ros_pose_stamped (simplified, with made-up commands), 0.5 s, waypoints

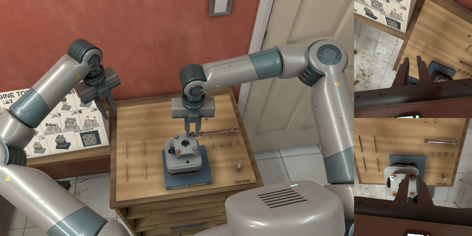R 493 69 233, 0 0 -100, -12 -99 0, 20. L 584 347 284, 0 0 -100, 54 -84 0, 22. Base. Camera -5 151 1017, 59 -4 -81, -12 -99 -4
right_pose: {position: {x: 0.4932, y: 0.0685, z: 0.2334}, orientation: {x: -0.998, y: 0.058, z: -0.002, w: 0.002}}
right_gripper: {position: 0.0198}
left_pose: {position: {x: 0.5842, y: 0.3469, z: 0.2844}, orientation: {x: 0.960, y: 0.279, z: 0.000, w: 0.001}}
left_gripper: {position: 0.0219}
base: {forward: 0.0000, left: 0.0000, turn_left: 0.000}

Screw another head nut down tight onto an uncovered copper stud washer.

right_pose: {position: {x: 0.4930, y: 0.0692, z: 0.2328}, orientation: {x: -0.991, y: -0.130, z: 0.000, w: 0.002}}
right_gripper: {position: 0.0000}
left_pose: {position: {x: 0.5839, y: 0.3466, z: 0.2843}, orientation: {x: 0.960, y: 0.279, z: 0.000, w: 0.001}}
base: {forward: -0.0004, left: -0.0007, turn_left: 0.000}
